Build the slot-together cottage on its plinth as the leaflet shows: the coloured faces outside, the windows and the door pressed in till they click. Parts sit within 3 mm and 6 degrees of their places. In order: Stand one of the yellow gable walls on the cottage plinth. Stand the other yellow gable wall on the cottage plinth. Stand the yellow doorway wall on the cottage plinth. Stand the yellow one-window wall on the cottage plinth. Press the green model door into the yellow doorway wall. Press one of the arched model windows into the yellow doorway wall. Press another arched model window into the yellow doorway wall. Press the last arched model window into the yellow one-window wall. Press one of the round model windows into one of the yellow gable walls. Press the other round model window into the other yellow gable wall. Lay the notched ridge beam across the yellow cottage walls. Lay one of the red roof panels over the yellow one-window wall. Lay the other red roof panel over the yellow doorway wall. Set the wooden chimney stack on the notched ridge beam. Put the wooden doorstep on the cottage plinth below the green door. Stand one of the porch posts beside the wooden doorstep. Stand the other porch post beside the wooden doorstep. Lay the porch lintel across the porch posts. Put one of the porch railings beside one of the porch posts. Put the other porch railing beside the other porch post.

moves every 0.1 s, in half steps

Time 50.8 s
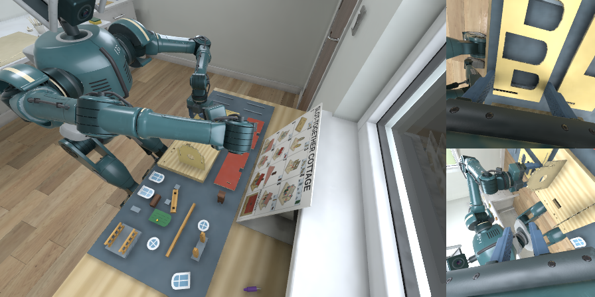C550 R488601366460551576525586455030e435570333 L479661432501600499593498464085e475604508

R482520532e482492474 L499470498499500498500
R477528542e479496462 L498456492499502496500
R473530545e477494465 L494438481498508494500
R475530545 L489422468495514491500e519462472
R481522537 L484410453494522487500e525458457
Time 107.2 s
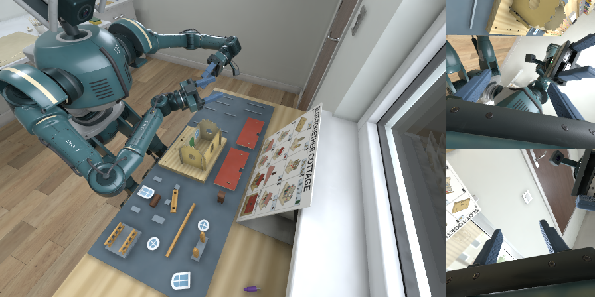C550 R499599414591483537459470586065e424617321 L481612440442544431510420441100e460605528

R546498464424474497500e501340437
R543508446425476499500e487334448
R541516432427478500500e475334464
R537524419430480503500e471338487
R534532407433480505500e471350506
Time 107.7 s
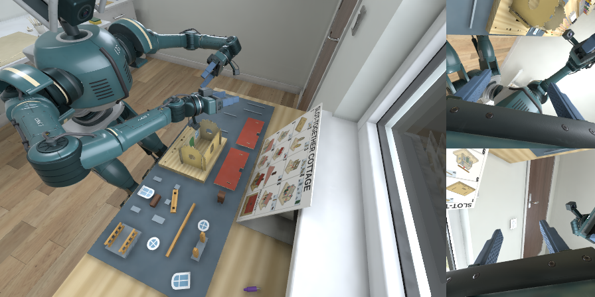C550 R511602398579519558439533572065e420576310 L481611440442544431510420441100e460605528

R527546399440482507500
R522556396446484509500
R516562396451486510500
R511564395453488511500
R506562392454488513500
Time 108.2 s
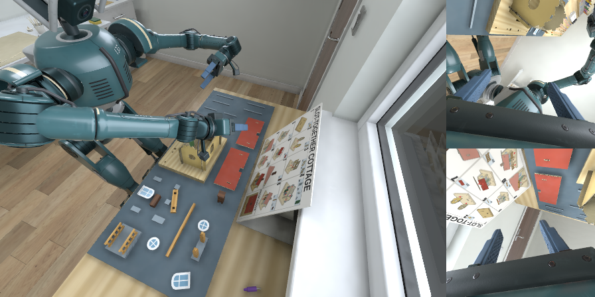C550 R516616370568551552427556540065e416556315 L481611440442544431510420441100e460605528

R501556389456488515500
R496548387460490514500e502494506
R493542383463492515500e497512488
R486536379466492518500e494520481
R482530378466492520500e494524479
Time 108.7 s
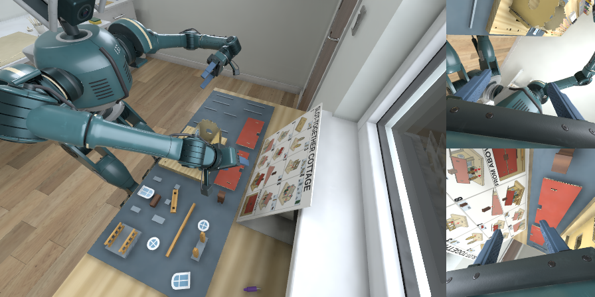C550 R515628343557574537418555515065e416555315 L481611440442544431510420441100e460605528

R476524380468492520500e490530474
R472518381471494521500e490536472
R465512379473494520500e487540468
R459510381475494522500e488540472
R454510384478496523500e491542476
